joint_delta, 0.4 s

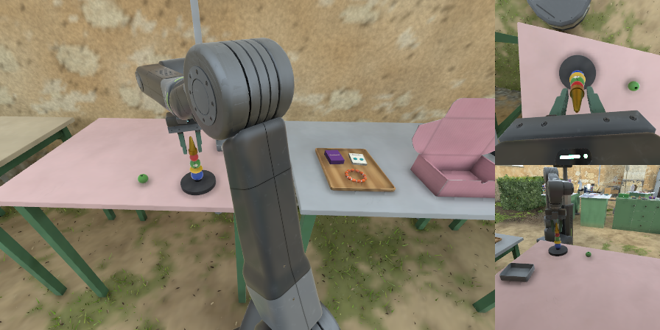R joints -60 29 63 0 88 -157, 377 425 147, 0 -1 -100, -61 79 -1, 35. Torso joints 273. Base. Camera -89 36 510, 74 31 -59, 39 -92 0

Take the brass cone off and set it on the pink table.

R500501496501505800500 B500500500
